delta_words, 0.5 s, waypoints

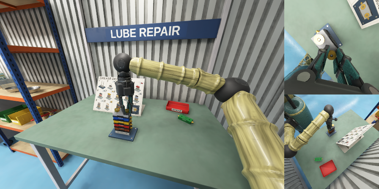R -84 261 440, 0 100 -1, 91 0 41, 23. Base. Camera 435, 0 38 93, 100 0 0

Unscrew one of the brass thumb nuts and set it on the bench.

R right 0 ccw 54 tipleft 1 close 7 B500500500
